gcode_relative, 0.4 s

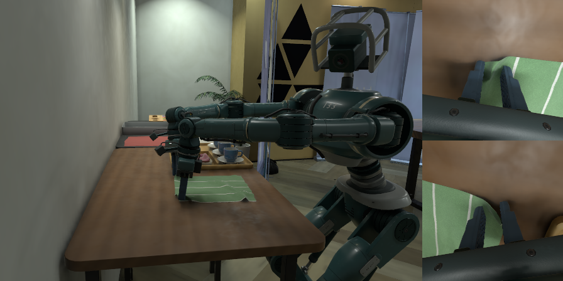R 605 -101 823, 0 25 -97, 35 -91 -24, 22. L 605 97 817, 13 -3 -99, -17 -99 1, 24. Base. Camera 693 1033 1185, -18 -96 -21, -98 18 2

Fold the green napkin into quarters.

T1 G91 G1 X-0.1 Y-11.4 Z-0.9
T2 G91 G1 X-0.3 Y13.5 Z-0.5 A0.0 B0.0 C0.0 S45.6
